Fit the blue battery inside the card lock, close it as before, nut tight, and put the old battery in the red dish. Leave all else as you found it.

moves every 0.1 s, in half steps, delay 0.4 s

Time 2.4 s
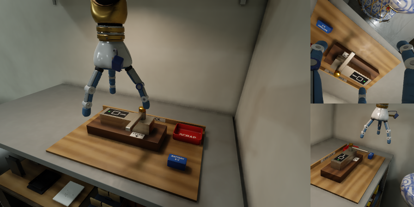C525 R475544350500600500402500518142t500418647i571541647m429541647e456464272

hold
R501500504500512500500t500506500i495497500m505497500
R504500507500530500500t500512500i490494500m510494500
R507498513500552500500t500511500i490494500m510494500
R508498519500572500500t500509499i491495499m509495499
R512500524500588500500t500506500i491495500m509495500
R512500526500596500500t500505500i490495500m510495500
R512500526500598500500t500506500i490494500m510494500
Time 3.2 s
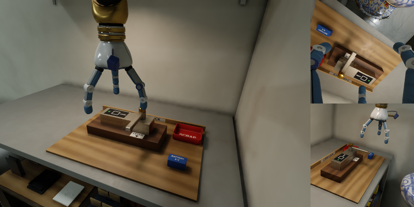C525 R475544351500600500408500539126t500429647i561535647m439535647e456464274

R512500526500598500500t500507500i490494500m510494500
R512500526502600500500t500508500i490494500m510494500
R512502526502600500500t500508500i490494500m510494500
R510502524500600500500t500508500i490494500m510494500
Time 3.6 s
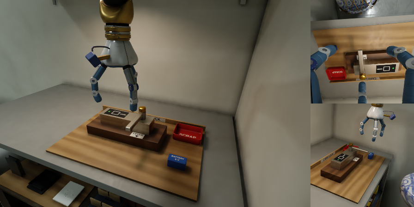C525 R478544357500600499456501590103t500437647i550529647m450529647e455466281

R510502526500600500500t500508500i490494500m510494500
R512502526502600500500t500508500i490494500m510495500e485512532
R512504526502600500500t500511500i495497500m505497500
R510504526500598500500t500512500i496498500m504498500
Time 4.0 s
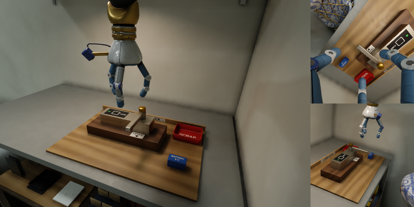C525 R480544362500600499531501595078t500447647i538522647m462522647e453467287

R512506526500598500500t500512500
R512506526502600500500t500512496i482490493m518490493
R512506524502600500500t500502500i499500500m501500500
R512508524500600500500t500500501i504502501m496502501
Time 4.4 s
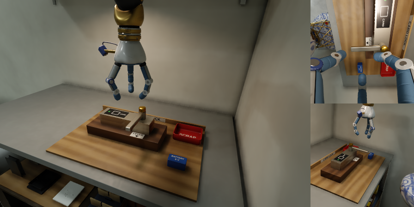C525 R483545368500600499588501548056t500460647i529517647m471517647e450470295

R512510526500600500500
R512514526500600500500e481526541
R510516526500598500500
R510518526500596498500
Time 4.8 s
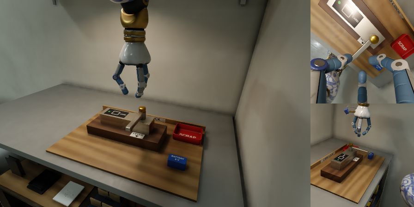C525 R486547374500600500596500473044t500467646i524514646m476514646e448474303

R512522524502596498500
R509526521502584500500
R506530517500564500500
R507530511500544500500
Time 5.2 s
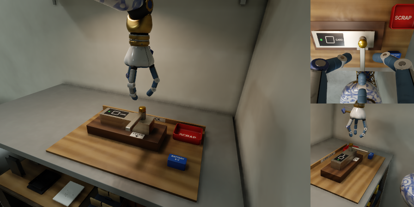C525 R488550380500600499552499414049t500468647i528516647m472516647e444481312

R503526505502524500500
R502516502502510500500
R500506500
hold
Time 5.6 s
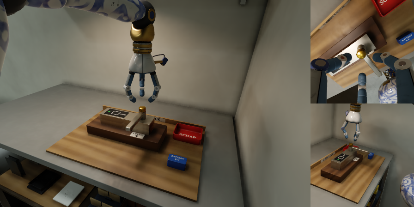C525 R490556384500600499503499400049t500468647i528516647m472516647e442486318

hold
R498510502500526500500t500504500i497498500m503498500
R497520503500552500500t500506500i496498500m504498500
R496524501500562500500i496498500m504498500
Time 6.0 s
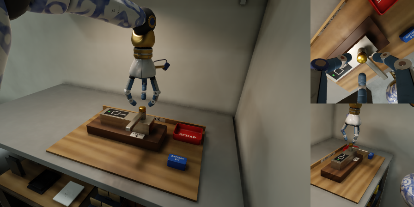C525 R490559384500600500498500400049t500468647i528516647m472516647e442487319

R500522500500560500500t500505500i496498500m504498500
R500520500500540500500t500505500i496498500m504498500e485520516
R500516500500520500500t500505500i496497500m504497500e490514510
R500510498t500505500i496497500m504497500
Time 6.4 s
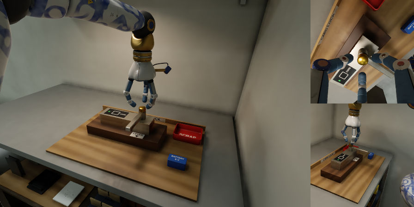C525 R489563384500600500462500408040t500473647i524514647m476514647e440489321

Rt500505500i496497500m504497500
R500500500t500505500i496498500m504498500
Rt500501500i495498500m505498500
Ri499500500m505498500
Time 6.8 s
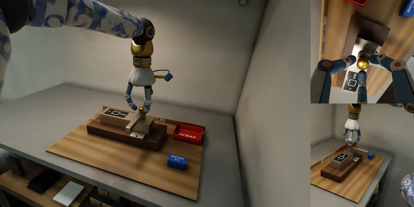C525 R489566384500600500449500414029t500479647i520511647m480511647e437492323

Rt500502499i499499499m501500499
Rt500508497i493496496m506497496
Rt500511495i487493494m510494494
Ri487493494m511493495
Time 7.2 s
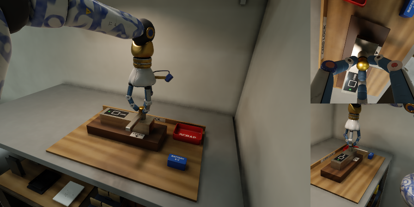C525 R489566384500600500449500414023t500481647i518510647m484509647e438492323

Rt500510496
R500498500500494500500t500510496i487493494m512493494
R500498500500456500500t500511495i486492493
R500498500500414500500m513493493
R500498500500396500500t500512495i486491493m514492493
R500498500500394500500t500513494i484490491m516491491
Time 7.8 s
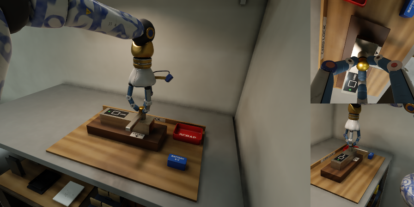C525 R490566384500600500451500413020t500483647i517509646m485509646e438492323

R500498500500394500500t500514493i483489490m518490490
R500496500500394500500t500515493i482489490m519490489
R500496500500394500500
R500498500500394500500
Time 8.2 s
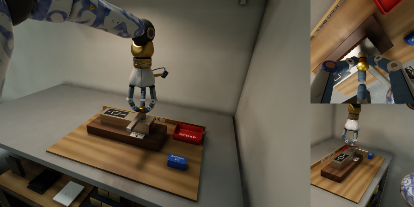C525 R489566384500600500521500402019t500484646i516510646m484509646e442488320

R502496500500394500500
R502496500500394500500e517490492
R502498500500394500500
R502498500500394500500
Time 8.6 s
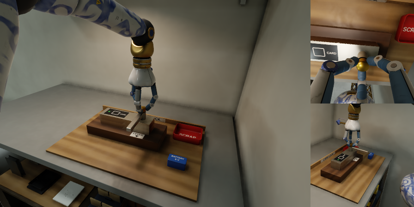C525 R489566384500600500585500448019t500484646i515510646m484509646e448484317

R502496500500394500500
R502496502500394500500
R502496502500394500500
R502496502500394500500t500515492i484489490m520491488
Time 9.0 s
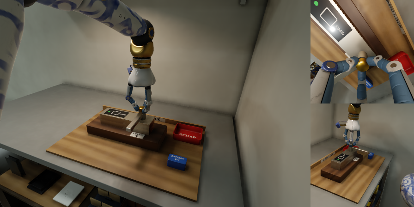C525 R489566384500600500597500526019t500484647i515509646m484508646e452482315

R502498502500396500500
R502496502500396500500
R500496502500394500500
R500496502500394500500
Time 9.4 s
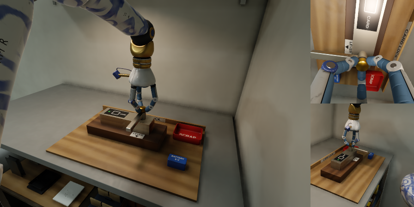C525 R489566384500600500538500592019t500483647i515509646m484508646e457481313

R500496502500394500500
R500496502500394500500
R500496502500394500500e511500495
R500496502500394500500
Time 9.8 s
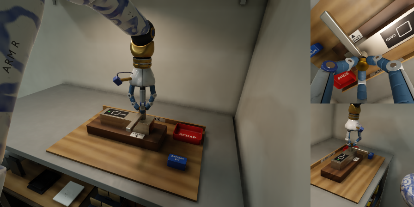C525 R489566384500600499469501595019t500483647i516508646m484508646e461480311

R500496502500394500500
R500496502500394502500
R500496500500394502500
R500496500500394500500
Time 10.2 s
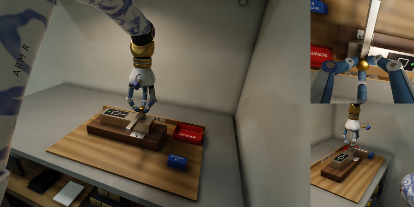C525 R490566384500600499406501534019t500483646i516508646m485509646e465480310

R500496500500394500500
R500496500500394500500
R500496500500394500500i481490490m518490489
R500496500500402500500
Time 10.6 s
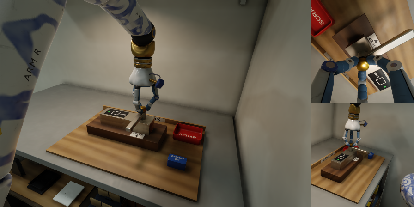C525 R489566384500600499411500455019t500484646i516509646m485509646e469480309

R500496500500440502500
R500496498500478502500
Rt500512494i485490491m517492491
Rt500510496i488492494m514493493
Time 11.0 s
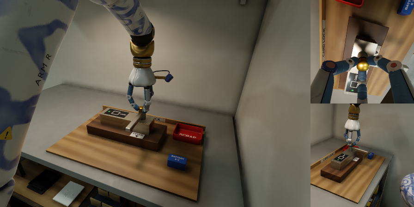C525 R489566384501600499460500408019t500484646i516510646m484509646e473480308

hold
hold
hold
R500494498
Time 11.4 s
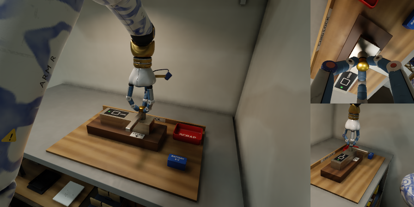C525 R489566384500600500469500405020t500483647i516509647m484509646e474480308

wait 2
R500496498500498500500t500509496i490494495m512495494
R502494498500494500500t500503498i496498498m504498498e513500495
Rt500499500i501500500m499500500
R500496498500500500500t500499500i501501500m499501500
R500496500500514500500t500499500i502501500m499501500
R500498500500532500500t500498500i502501500
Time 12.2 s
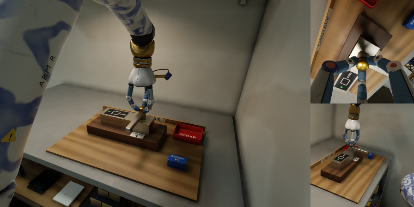C525 R489566384500600500471500404021t500483647i516509647m483509647e475480307

R500500500500562500500t500495499i504502499m497502499
R500500500500590500500i503502500m497502500
R500500500500602500500i502501500m498502500
R500500500500604500500m500501500
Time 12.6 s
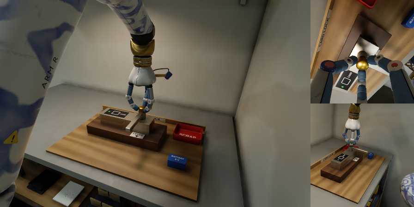C525 R489565384500600500454500411026t500480647i518511647m481510647e475480307

R500500500500604500500
R500500500500604500500
R500500498500606500500
R500500500500606500500
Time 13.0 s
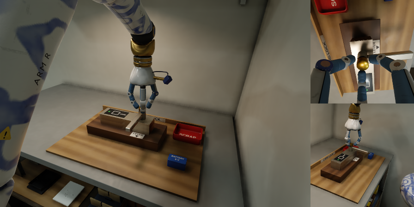C525 R490565384500600500405500468033t500476646i521512647m479512647e471479308

R500498500500604500500
R500498500500604500500
R500500500500604500500
R500500500500604500500
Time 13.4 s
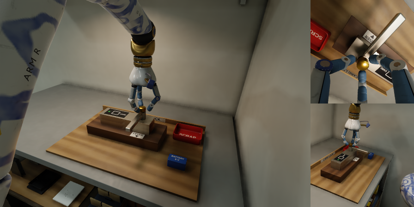C525 R490565384500600500407500538032t500476646i521512647m479512647e468479309

R500500500500604500500
R500500500500604500500
R498500500500604500500
R500500500500604500500
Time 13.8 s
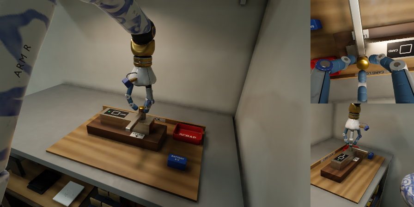C525 R490565384500600500462500593032t500476646i521512647m479512647e464479310

R500500498500604500500e475504508
R500498500500604500500
R500498500500604500500
R500500500500604500500
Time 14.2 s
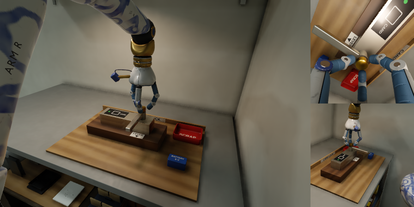C525 R490565384500600500540500592032t500476646i521512647m479512647e460480312

R500500500500604500500
R500500500500604500500
R500500500500604498500
R500500498500604498500
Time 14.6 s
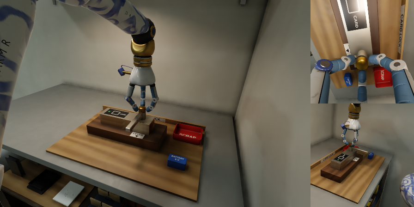C525 R490565384500600500594500535032t500476646i521512647m479512647e456481313

R500500500500604500500
R500500500500604500500
R500500500500604500500
R500500500500604500500e472512512
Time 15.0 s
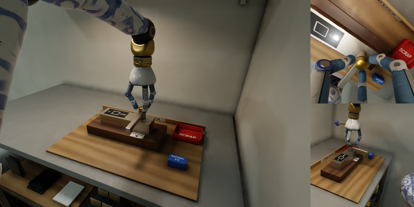C525 R489565384500600499591500457032t500476646i521512647m479512647e451482315

R500500500500604500500
R498500500500604498500
R500500498500604498500
R500500498500596500500
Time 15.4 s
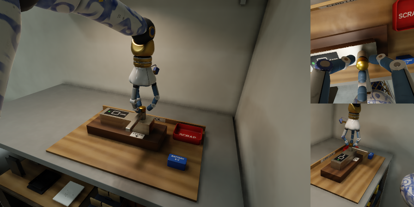C525 R490565384499600500532500405032t500476646i521512647m479512647e447485318

R500500500500560500500
hold
R500498500500502500500
R500500500500500500500
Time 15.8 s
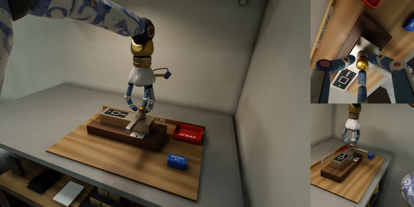C525 R489565384500600500457500410032t500476646i521512647m479512647e441488320

R500500500
Rt500502500i498499500m502499500
Rt500504500i496498500m504498500
Rt500504500i496498500m504498500
Rt500504500i496498500m504497500
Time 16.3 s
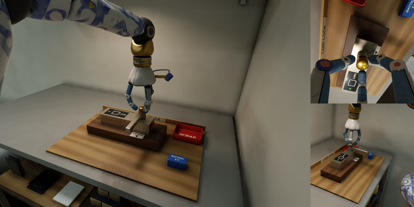C525 R489565384500600500449500414032t500476646i521512647m479512647e441488320

Rt500504500i495497500m504497500
Rt500499500i500500499m502499500
Rt500504498i494496497m506497497
Rt500509496i487493493m512493493
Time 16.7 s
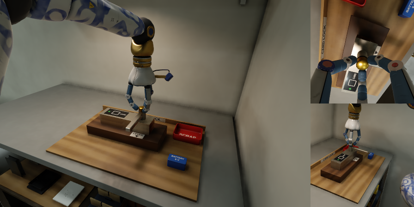C525 R490565384500600500449500414024t500480646i518510647m483510647e441488320

R502500502500492500500t500513494i483490490m516491490
R502498502500456500500m515491491
R500498500500416500500t500509496i487491493m513492493
R500496500500396500500t500510495i486490492m514492492
R500496500500394500500t500511495i485490492m515491492
R502496502500394500500
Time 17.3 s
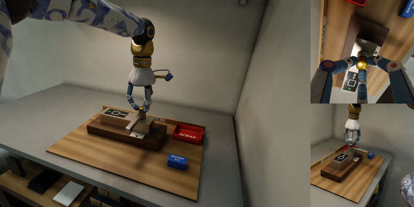C525 R490565384500600499455500411020t500482646i515510646m485509646e442488320

R500496502500394500500
R500498500500394502500m516492491
R500498500500394502500e518492490
R500496500500394500500
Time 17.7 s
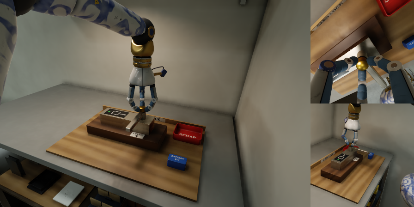C525 R489565384500600499530499405020t500482646i515510646m484509646e447484317

R500496500500394500500i487489492m517492491
R500496500500394502500
R500496500500394502500
R500496500500394500500
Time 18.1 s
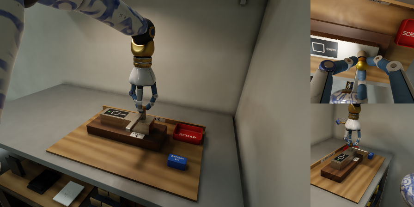C525 R490565384500600499590500456020t500482646i515510646m484509646e451482315

R500496500500394500500
R500498500500394500500
R500498500500394500500
R500496500500394500500
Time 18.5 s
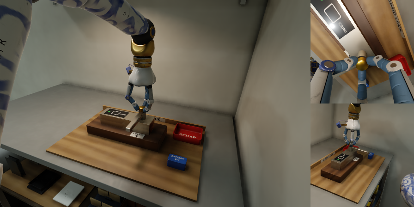C525 R489565384500600500589500545020t500481646i515509646m484509646e456481313

R500496500500394500500
R500496500500394500500
R500496500498394500500
R500498500498394500500i485491492m515492492
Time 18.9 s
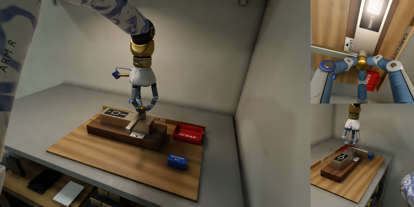C525 R489565384500600500539500592020t500481646i516508646m485509646e461480311

R500498500500394500500
R500496500500394500500
R500496500500394500500
R500498500500394500500e511500495
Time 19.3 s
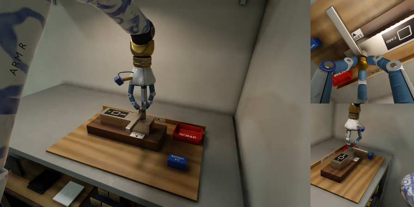C525 R489565384500600500460501592020t500481646i516508646m485509646e465479310

R500498500500394500500i484491491m514491492
R502496500500394500500
R502496500500394500500
R502498500500394500500
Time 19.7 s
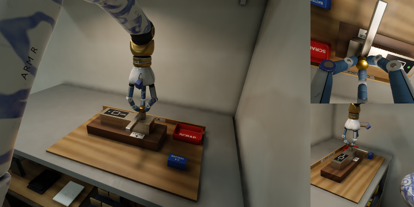C525 R489565384500600500403500524020t500481646i516508647m486509646e468479309

R500498500500394500500
R500498500500394500500
R500498502500402500500
R500498502500438500500
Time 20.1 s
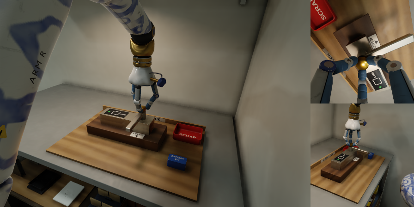C525 R489565384500600500411500455020t500482646i516509647m485509646e472479308

R500498500500478500500
R500498500i486488491
hold
Rt500509496i489491494m511493494
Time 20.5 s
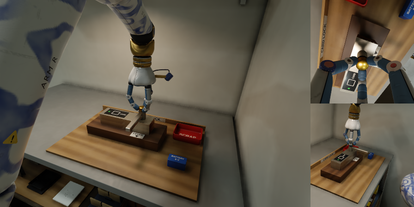C525 R489565384500600500464500407020t500482646i515510646m485509646e476480307

R500498502500498500500t500503499i496498498m504497498
R500498502500496500500t500499500i500501500m499500500
R500498500500496500500t500499500i501501500m499500500
R500498500500502500500t500498500i501500500m499500500
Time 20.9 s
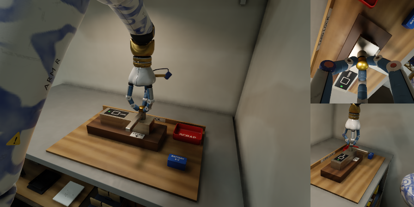C525 R489565384500600500469500405020t500482646i516509646m485509646e476480307

R500500500500516500500t500498500i502500500m498501500
R502500500500532500500t500497500i502501500
R502500500500562500500t500499499i502501499m498501499
R500500500500590500500
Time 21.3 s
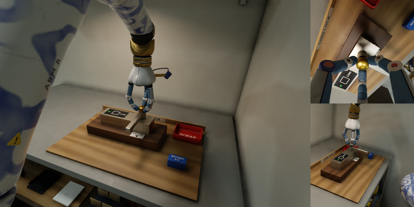C525 R489565384500600500472500404025t500480646i517511647m483510647e476480307

R500500500500602500500
R500498500500604500500t500499501m499500500
R500498500500604500500t500498501i501500500
R500500500500604500500m499500501
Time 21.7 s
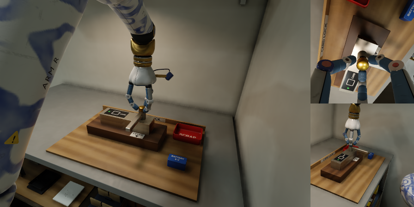C525 R490565384500600500439500421029t500478646i519512647m481511646e474480308

R500500500500604500500
R500500500500604500500e475500508
R500500498500606500500
R500500500500604500500
